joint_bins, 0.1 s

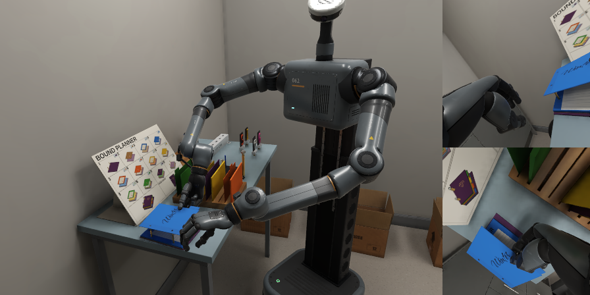R joints 54 56 -76 82 -119 31 24, 657 -150 73, 87 41 -27, -24 -13 -96, 0, tips 17 43 123, 24 54 124, 6 53 124, -14 43 56. L joints 38 26 -54 63 -10 -11 69, 734 39 78, 42 -28 -86, -81 32 -50, 26, tips 17 -26 124, 25 -68 125, 6 -68 125, -14 -68 121. Torso joints 756. Base. Camera 1095 661 639, -58 -74 -35, -77 63 -5

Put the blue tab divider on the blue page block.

128 126 128 127 123 130 131 0 128 128 128 128 128 128 128 128 128 128 128 128 128 128 128 128 128 128 128 68 128 128 128 128 128 128 128 128 128 128 128 128 128 128 128 128
